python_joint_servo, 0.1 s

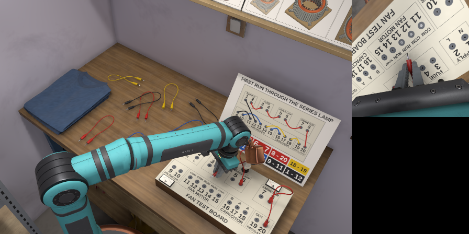R joints 60 -3 106 0 87 -2, 316 -451 91, -10 16 -98, 85 53 0, 10. Camera -350 -359 1153, 66 6 -75, 9 -100 -1
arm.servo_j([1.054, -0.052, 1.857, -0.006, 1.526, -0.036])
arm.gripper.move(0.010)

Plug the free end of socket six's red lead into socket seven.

arm.servo_j([1.054, -0.054, 1.831, -0.006, 1.557, -0.036])
arm.gripper.move(0.000)
